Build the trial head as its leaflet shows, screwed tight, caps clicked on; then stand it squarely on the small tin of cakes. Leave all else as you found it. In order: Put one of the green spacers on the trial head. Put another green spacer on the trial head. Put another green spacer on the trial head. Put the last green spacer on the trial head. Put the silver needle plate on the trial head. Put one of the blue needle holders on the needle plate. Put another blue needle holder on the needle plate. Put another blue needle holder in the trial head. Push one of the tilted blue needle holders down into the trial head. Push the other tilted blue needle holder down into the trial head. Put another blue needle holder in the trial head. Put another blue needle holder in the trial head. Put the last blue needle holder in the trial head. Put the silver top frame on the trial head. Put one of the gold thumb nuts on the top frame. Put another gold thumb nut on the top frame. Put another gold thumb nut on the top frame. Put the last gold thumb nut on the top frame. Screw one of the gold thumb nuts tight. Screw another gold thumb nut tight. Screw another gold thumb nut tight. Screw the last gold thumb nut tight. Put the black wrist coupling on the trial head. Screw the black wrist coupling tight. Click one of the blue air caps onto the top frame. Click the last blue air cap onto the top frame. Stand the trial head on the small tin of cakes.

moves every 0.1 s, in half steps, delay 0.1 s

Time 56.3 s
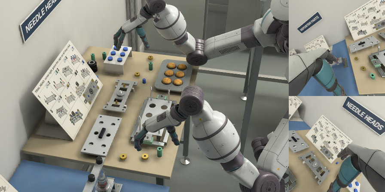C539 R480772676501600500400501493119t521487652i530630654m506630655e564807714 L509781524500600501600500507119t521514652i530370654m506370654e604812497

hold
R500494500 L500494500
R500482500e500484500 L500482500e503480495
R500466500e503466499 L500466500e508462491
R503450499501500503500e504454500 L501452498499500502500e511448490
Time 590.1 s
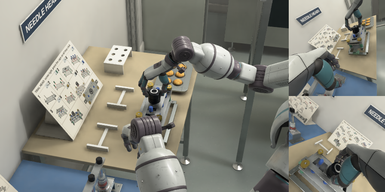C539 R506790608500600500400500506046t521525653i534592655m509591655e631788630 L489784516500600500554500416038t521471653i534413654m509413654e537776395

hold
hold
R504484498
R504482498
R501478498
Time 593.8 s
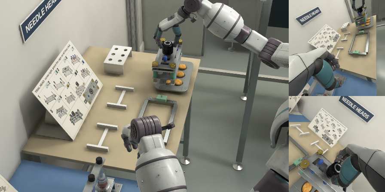C539 R523778689500600500400500503046t521525653i534592655m509591655e645767650 L489784516501600500554500416038t521471653i534413654m509413654e537776395

hold
hold
hold
hold
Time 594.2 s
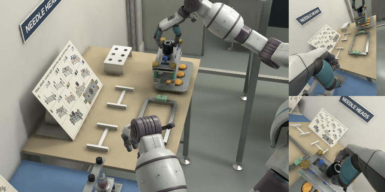C539 R523778690500600500400500503046t521525653i534592655m509591655e645767650 L489784516501600500554500416038t521471653i534413654m509413654e537776395

R503480495
R504478493
R504478493
hold
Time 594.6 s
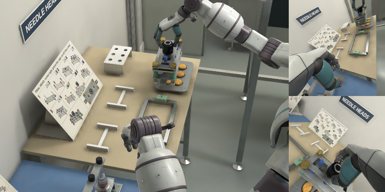C539 R524777689500600500400500503046t521525653i534592655m509591655e645767650 L489784516501600500554500416038t521471653i534413654m509413654e537776395

hold
hold
hold
hold
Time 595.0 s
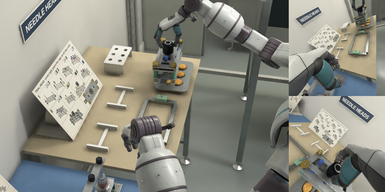C539 R524777689500600500400500503046t521525653i534592655m509591655e645767650 L489784516501600500554500416038t521471653i534413654m509413654e537776395

hold
hold
hold
hold
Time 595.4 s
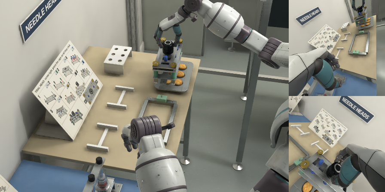C539 R524777689500600500400500503046t521525653i534592655m509591655e645767650 L489784516501600500554500416038t521471653i534413654m509413654e537776395

hold
R517488504
R531494511499502502500
R541498517
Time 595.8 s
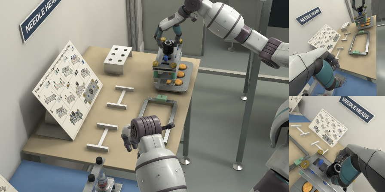C539 R524778689500600500400500503046t521525653i534592655m509591655e646767650 L488784516501600500554500416038t521471653i534413654m509413654e537776395

R540500519501502503500
R531506515
R520514506500502500500
R508514498
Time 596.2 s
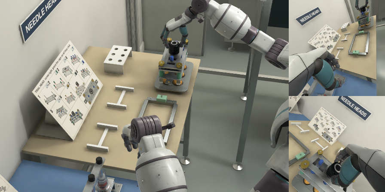C539 R532782694499600500400499504046t521525653i534592655m509591655e654768650 L489784516500600500554500416038t521471653i534413654m509413654e537776395

R502506497
R500494496
hold
hold
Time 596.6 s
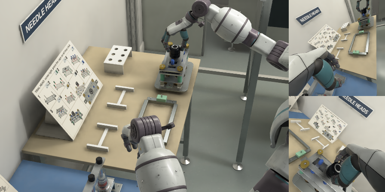C539 R533787694499600500400499505046t521525653i534592655m509591655e655770649 L488784516501600500554500416038t521471653i534413654m509413654e537776395

hold
hold
R502484497
R502488497
